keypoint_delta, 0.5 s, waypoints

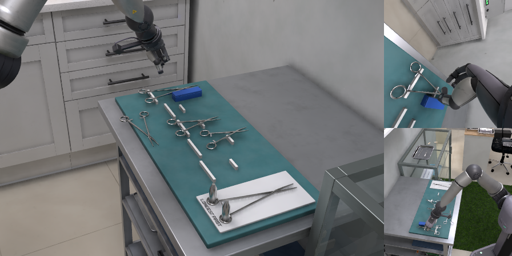R -65 579 1156, 38 91 -15, -3 18 98, 6, tips 14 26 91, 15 53 92, 5 36 62, -9 34 55. Base. Camera 664, 2 55 83, 100 -3 0

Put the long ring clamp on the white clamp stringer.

R500500498500501504500499496t500500500i500500500m500500500r500500500 B500499500
